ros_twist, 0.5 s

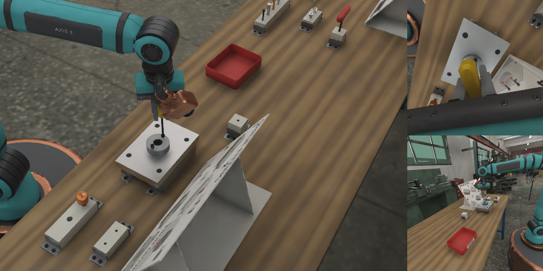R 450 365 157, 0 0 -100, 47 89 0, 17. Camera 1228 -81 1041, -55 41 -73, 58 82 2

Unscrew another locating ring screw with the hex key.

twist: {linear: {x: 0.001, y: -0.001, z: -0.017}, angular: {x: 0.00, y: 0.00, z: 0.35}}
gripper: {position: 0.001}
